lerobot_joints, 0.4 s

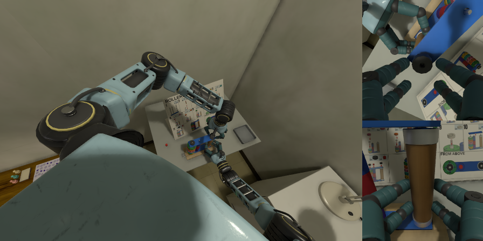R joints 30 6 -96 38 -138 -43 -85, 435 84 71, 50 85 -14, 86 -50 0, 25, tips 19 -22 130, 19 20 130, -19 19 130, -19 -19 130. L joints 79 28 -110 94 72 -65 -8, 455 93 181, 8 2 -100, -15 99 0, 35, tips 19 25 131, 19 -26 132, -19 -25 131, -19 25 131. Torso joints 862. Base. Head 39 58. Camera 107 44 787, 41 34 -85, 63 -77 0
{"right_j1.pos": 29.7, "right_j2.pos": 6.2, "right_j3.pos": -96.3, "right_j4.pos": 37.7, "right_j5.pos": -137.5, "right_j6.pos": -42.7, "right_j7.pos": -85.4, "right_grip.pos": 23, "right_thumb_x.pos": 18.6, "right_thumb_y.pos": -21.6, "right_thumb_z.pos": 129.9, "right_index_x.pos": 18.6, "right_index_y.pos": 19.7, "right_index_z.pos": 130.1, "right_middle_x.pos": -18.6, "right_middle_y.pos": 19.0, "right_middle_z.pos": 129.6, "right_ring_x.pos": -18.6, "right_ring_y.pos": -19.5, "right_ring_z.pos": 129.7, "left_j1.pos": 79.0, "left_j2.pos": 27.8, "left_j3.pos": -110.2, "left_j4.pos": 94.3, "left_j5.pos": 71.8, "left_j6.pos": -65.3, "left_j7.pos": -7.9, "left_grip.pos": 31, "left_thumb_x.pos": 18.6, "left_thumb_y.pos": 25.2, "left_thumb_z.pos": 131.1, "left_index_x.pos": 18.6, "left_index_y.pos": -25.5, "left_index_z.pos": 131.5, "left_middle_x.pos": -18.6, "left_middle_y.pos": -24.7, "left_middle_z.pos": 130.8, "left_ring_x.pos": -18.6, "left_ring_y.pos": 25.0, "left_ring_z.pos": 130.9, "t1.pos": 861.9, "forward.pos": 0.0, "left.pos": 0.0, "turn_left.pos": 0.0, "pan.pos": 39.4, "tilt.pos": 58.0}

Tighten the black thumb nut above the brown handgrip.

{"right_j1.pos": 29.6, "right_j2.pos": 6.3, "right_j3.pos": -96.1, "right_j4.pos": 38.0, "right_j5.pos": -137.5, "right_j6.pos": -42.8, "right_j7.pos": -85.6, "right_grip.pos": 9, "right_thumb_x.pos": 18.6, "right_thumb_y.pos": -5.3, "right_thumb_z.pos": 124.6, "right_index_x.pos": 19.6, "right_index_y.pos": -8.3, "right_index_z.pos": 116.1, "right_middle_x.pos": -17.6, "right_middle_y.pos": -5.0, "right_middle_z.pos": 118.6, "right_ring_x.pos": -17.6, "right_ring_y.pos": 8.5, "right_ring_z.pos": 115.7, "left_j1.pos": 75.4, "left_j2.pos": 28.6, "left_j3.pos": -105.5, "left_j4.pos": 94.2, "left_j5.pos": 71.1, "left_j6.pos": -73.2, "left_j7.pos": 50.4, "left_grip.pos": 31, "left_thumb_x.pos": 18.6, "left_thumb_y.pos": 26.0, "left_thumb_z.pos": 131.1, "left_index_x.pos": 18.6, "left_index_y.pos": -26.4, "left_index_z.pos": 131.5, "left_middle_x.pos": -18.6, "left_middle_y.pos": -24.5, "left_middle_z.pos": 130.9, "left_ring_x.pos": -18.6, "left_ring_y.pos": 24.3, "left_ring_z.pos": 131.1, "t1.pos": 860.8, "forward.pos": 0.0, "left.pos": 0.0, "turn_left.pos": 0.0, "pan.pos": 39.3, "tilt.pos": 58.0}
